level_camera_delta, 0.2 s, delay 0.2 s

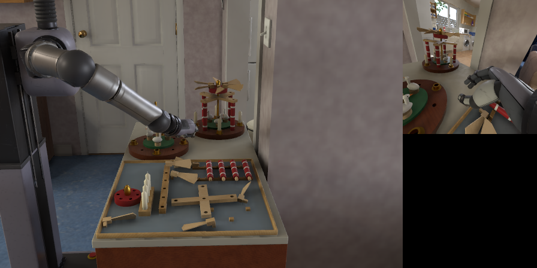R -63 491 1303, -12 72 69, 93 -16 33, 23, tips 13 22 104, 20 58 105, 5 58 104, -8 34 55. Base. Camera 598, 0 35 94, 100 1 0

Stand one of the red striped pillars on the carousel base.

R545514439448532484506t500496501i501502501m500502500r500501501
